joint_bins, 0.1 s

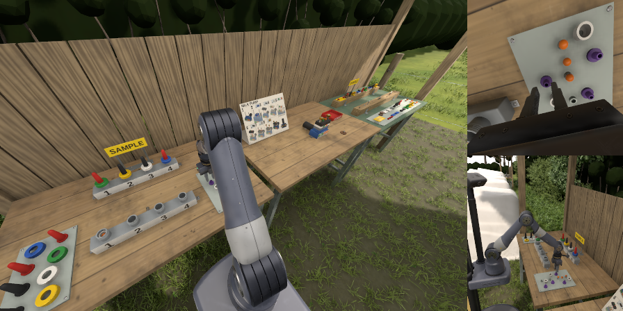R joints 10 48 80 0 52 -10, 550 -90 910, 0 0 -100, 0 -100 0, 26. Torso joints 546. Base. Camera 12 107 1579, 62 -41 -67, -55 -84 0

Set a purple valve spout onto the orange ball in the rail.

128 128 128 128 128 128 61 128 128 128 128
